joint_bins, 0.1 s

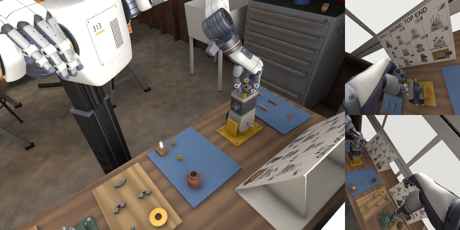R joints 51 117 2 129 -59 86 -145, 292 -343 495, 0 0 -100, 100 0 0, 96, tips 15 -12 123, 21 106 124, 4 106 125, -13 107 122, -28 104 102. L joints 106 25 -111 101 64 -64 84, 592 42 223, 0 0 -100, -100 5 0, 10, tips 15 -29 125, 15 -63 125, 7 -44 66, -10 -41 59, -22 -40 53. Torso joints 801. Base. Camera 659 -577 668, -37 65 -67, 91 41 -10

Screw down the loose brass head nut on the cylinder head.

127 128 129 128 128 128 128 255 128 128 128 128 128 128 128 128 128 128 128 128 128 128 128 126 116 130 117 136 103 161 23 128 128 128 128 128 128 128 128 130 128 128 130 128 128 129 128 128 128 128
